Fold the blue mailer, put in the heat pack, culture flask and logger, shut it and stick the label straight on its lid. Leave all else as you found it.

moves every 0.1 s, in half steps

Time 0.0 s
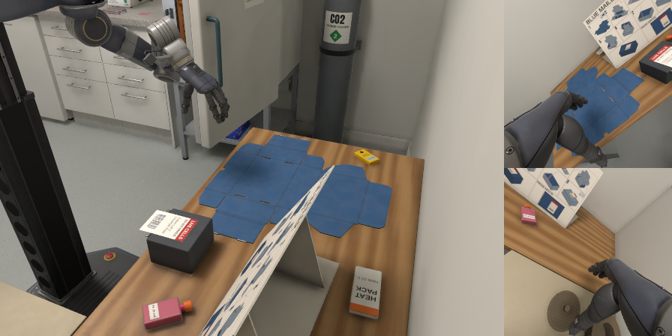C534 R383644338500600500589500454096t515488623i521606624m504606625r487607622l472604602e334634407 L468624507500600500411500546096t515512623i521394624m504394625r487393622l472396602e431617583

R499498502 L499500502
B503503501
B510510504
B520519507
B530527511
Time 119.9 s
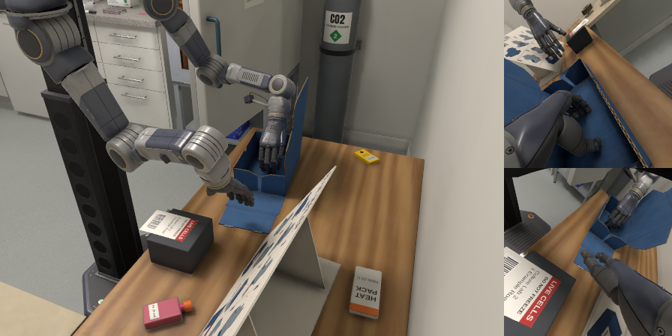C534 R484654430493597477536524590029t563599577i526639602m505647609r483637605l462615593e429625462 L515672519501600500528500596052t515487625i521420625m504420625r487419621l472416610e468624593

Rt494505498i501502498m500502498r499506495l498508493
Rt496494509i502494506m500463518r500488508l499499500
Rt488488515i502479518m500409506r504433515l504466516
Rt479482516i502473519m501397463r507401482l513426501
Rt477485511i501480513m501431442r507417449l516424469 Lm500497501
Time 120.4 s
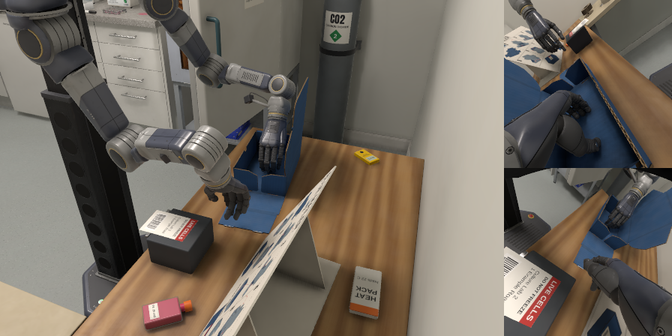C534 R484654430493597477536524590000t545586593i529619617m505546598r488554606l473565601e429625462 L515672519501600500528500596052t515487625i521420625m504419625r487419621l472416610e468624593

Rt483490504i500489505r504463441l507452452 Li499495501
Rt491496501i500494503m500498484l505487466
Rt497497500m500500493l504500489 Lt499498500
R504504499t500497500m500501495l501501495
R506526501
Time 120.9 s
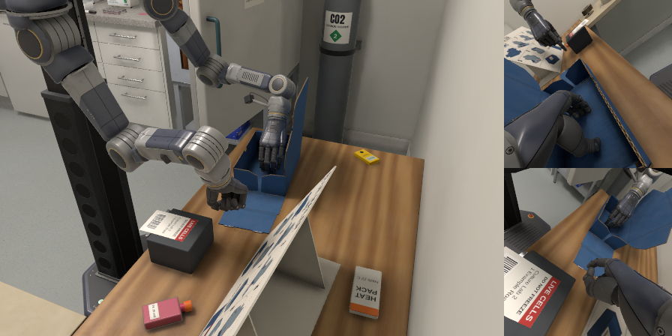C534 R484655430494597477536524590000t533579594i529610621m505540565r491537559l478537556e429625462 L515672519501600500528500596052t515487624i521420626m504419625r487419621l472416610e468624593

R508556501l500500498 Li499494500
R506564501l500501499
R506554501498500500500
R504542501
R502532502
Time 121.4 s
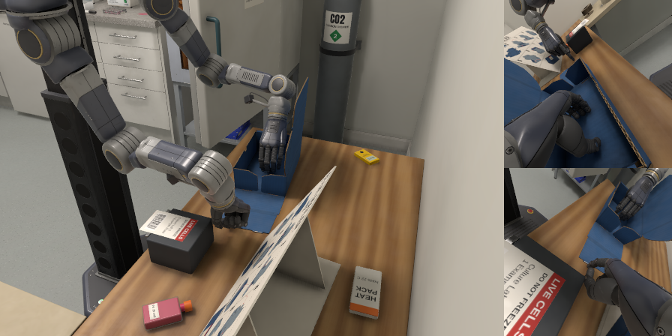C534 R485669430493597476535525590000t533578595i529610621m505540564r491537559l478538554e426627463 L515672519501600500528500596052t515487624i521420625m504419625r487419621l472416610e468624593

R502518500 Lm500498501
R502506500
R504506509i499500500 Lt499499500
R507506519500500502500
R507510517510500498500
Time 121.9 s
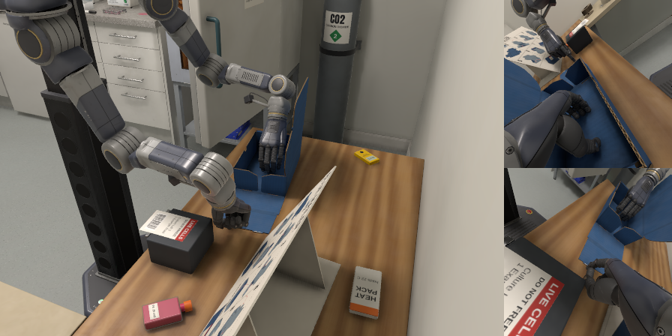C534 R486670432494597478535523591000t533578595i529603623m505540564r491537559l478538554e426627464 L515672519501600500528500596052t515487624i521420625m504419625r487419621l472416610e468624593

R505518507519500495500
R502522502525500493500i500509497
R502524502527500493500
R502524502527500493500i500512496 Li499493500
R503524504527500493500i500513495 Li499493501
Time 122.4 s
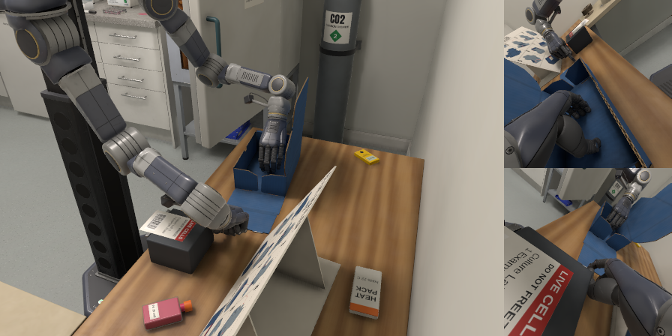C534 R486674432501600504536496593000t533578595i528600624m505540564r491537559l478538554e428625459 L515672519501600500528500596052t515487624i521420625m504420625r487419621l472416610e468624593

R503524506527500493500i500515495
R503522506525500493500 Li499493501
R505510507521500494500
R506496511517500495500i501516495
R507482517513500496500i501518494 Li499492501
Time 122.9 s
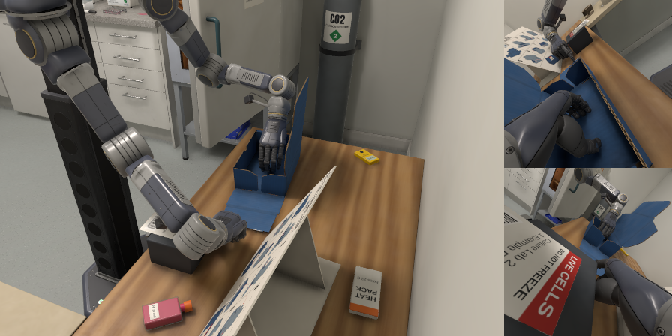C534 R486675433507596525535474590000t533578595i527598624m505540564r491537559l478538554e431622452 L515672519500600499528501596052t515488624i521420625m504420625r487419621l472416610e468624593

R510476523509500496500i501521493 Lt500497501
R511478530510500498500i502523492
R515486538512500498500i502526491 Li499491500m500497501
R517494550517500495500i503529490 Li500490500
R519496562522500496500i504533487 Lt500494500i500488500
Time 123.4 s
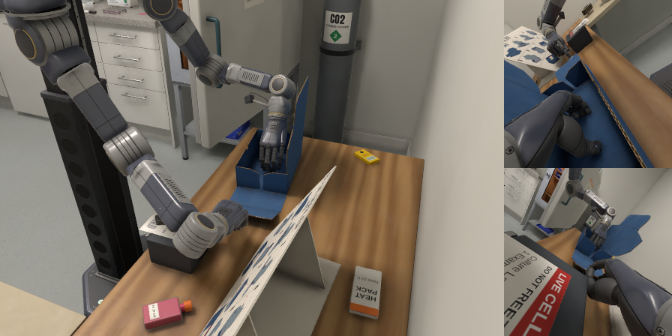C534 R488670440512592538534460585000t533578595i527604624m505540564r491537559l478538554e431622454 L515672519501600500528500596055t515492625i520423625m504420625r487419621l472416610e468624593

R520486566516502499500i505534486e504508536 Lt500495499i501494500m500499500
R521464551506506501500i503517489 Lt501488499i501502500m500502500
R522450543497514507500i502509494 Lt501481498i500508499m500506499
R524446543490520512500i500502499 Lt501479498i500508499
R526448546484522515500i499497502 Lt501482499i500506500
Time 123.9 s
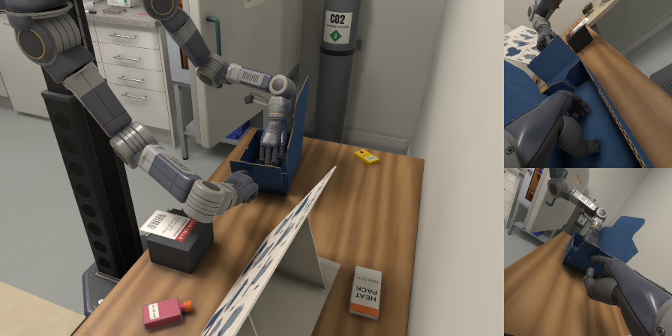C534 R494659454511593536546463581000t533578595i531629611m505540564r491537559l478538554e430625466 L515672519501600500527500596048t514487624i520423624m504424624r487419621l472416610e468624593

R529456552480520514500i499494504 Lt501487499i500503500m500500501
R530466558481508509500i499494504 Lt501493500i500501501m500498501
R529472558484494503500i499495503 Lt501497500i500499501m500497501
R513488514488492502500i499495503 Lt501500501
R490506457492496501500i499495502 Lt500501501i501498501
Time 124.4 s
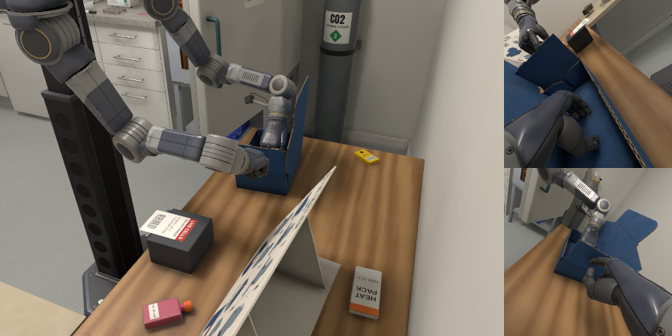C534 R499652463506598521549479584000t533578595i530619617m505540564r491537559l478538554e430626474 L515672519501600499528500596043t515482624i520423625m504423625r487419621l472416610e468624592

R481522424494496501500i500495502 Lt500502501i501498501
R481532416494494501500i500495502 Li500497500m500497500
R483528416492490499500i500496502 Lt500503500
R487518417492486499500i499496502
R494486422492482499500i499497502 Lt500503501
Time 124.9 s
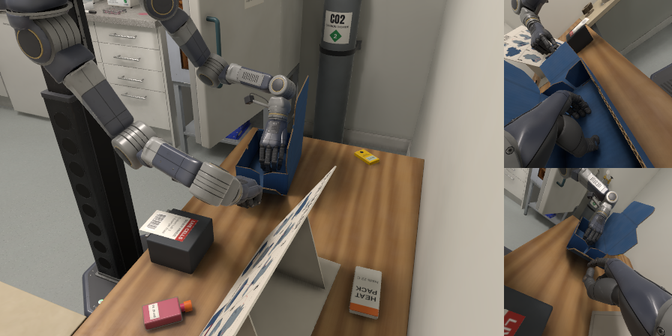C534 R494657439504599516541484590000t533578595i529612621m505540564r491537559l478538554e433622461 L515672519501600500527500596044t515483623i521424624m504422624r487419621l472416610e468624592

R498452429491482497500i500498501 L495530505t500503501
R500458453494488499500
R499484484i500499500 Lt500504501
hold
hold
hold
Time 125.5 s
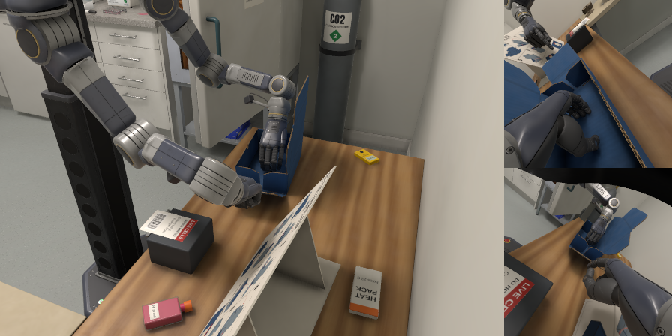C534 R494651431504599513534487593000t533578595i529610621m505540564r491537559l478538554e438616453 L515672519501600500527500596044t515482623i520424624m504422624r487419621l472416610e468624592

R502500502
hold
R507502503
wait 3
Rt500499501
Rt499487515i498499501m500499511r500499504l500499501
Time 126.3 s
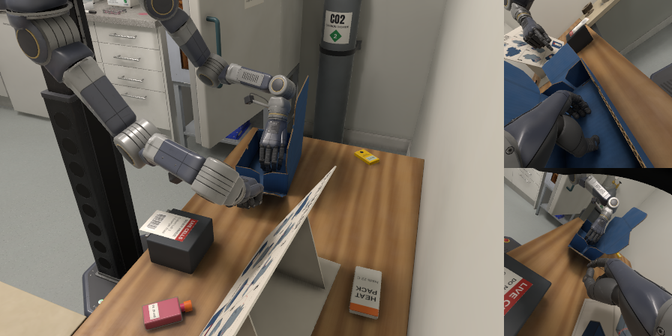C534 R495651431504599513534487593000t533577595i529610621m505540564r491537559l478538554e438616453 L515672519501600500527500596044t515482623i520424624m504422624r487419621l472416610e468624592

Rt494462528i495498502m500508537r499498523l502495512
Rt489434529i493496502m499536556r498524556l500504539
Rt486432517i494497502m498558549r497561558l496537552
Rt487444502i497498501m498553525r498565538l494570535
Rm501531505l496558512
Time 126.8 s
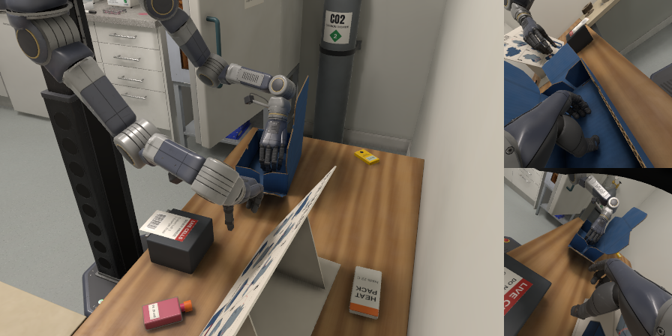C534 R495651431504599513534487593080t519503627i521607624m504589626r488585624l477569609e438616453 L515672519501600500527500596044t515482623i520424624m504422624r487419621l472416610e468624592

Rt496485496m500517499r500518498l495534494
R502500502r500510498l499510495
Rm500506500l499507496
hold
hold
Rr500501500l499504498
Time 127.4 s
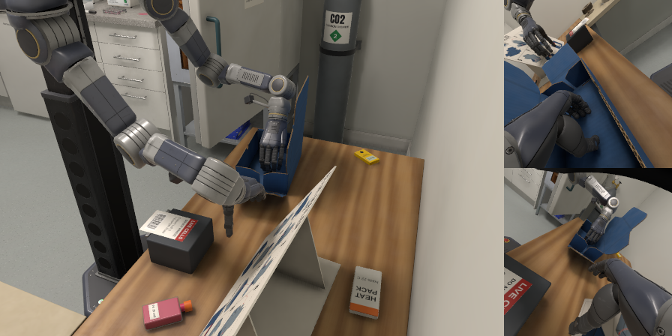C534 R495651431504599513534487593096t515488623i521606624m504606625r488606621l473601604e438616453 L515672519501600500527500596044t515482623i520424624m504422624r487419621l472416610e468624592

hold
hold
hold
R493522516513498494500t500515502i500487501m500491500r500491500l500493504e495508507
R485546529528496489500t500519502i500484501m500488500r500488500l500491505e487514508
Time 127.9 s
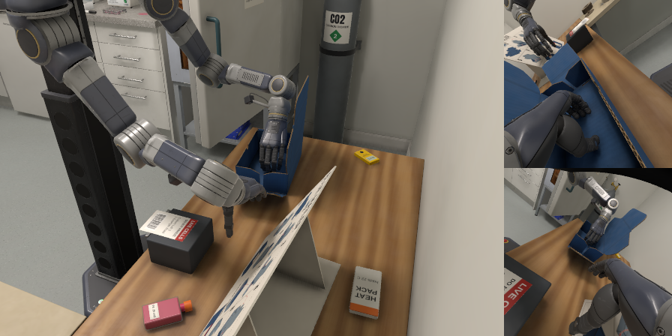C534 R494653433506598517533482593096t515490623i521603625m504604625r488605622l472603603e438617454 L515672519501600500527500596044t515482623i520424624m504422624r487419621l472416610e468624592

R484554535532494488500i500486500m500488500r500488500l501491504
R486546537530494489500t500512500i500488500m500488500r500488500l501490504
R498520547523498492500t500505500i500494500m500488500r500488500l500488502
R510492559513500496500t500505500i500494500m500488500r500488500l500494501
R518468568504500499500t500504500i500496500m500495500r500495500l500497500
